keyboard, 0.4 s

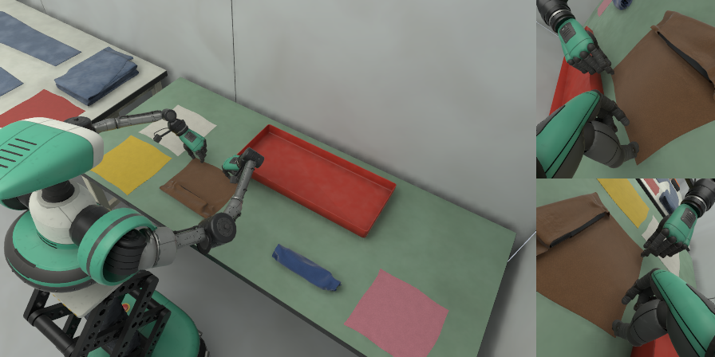R -106 1238 1069, 8 99 12, -84 0 54, 16, tips 16 25 124, 15 68 125, 6 44 75, -10 41 66, -22 39 59. L -265 1240 1179, 9 99 10, -85 2 53, 16, tips 15 -25 124, 15 -69 125, 6 -44 74, -10 -41 66, -21 -39 59. Base. Camera 1274, 2 76 65, 100 -3 0

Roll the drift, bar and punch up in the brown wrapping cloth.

R> d4 f5 w6 i1 x1 L> d4 f4 w7 i1 l1 x1
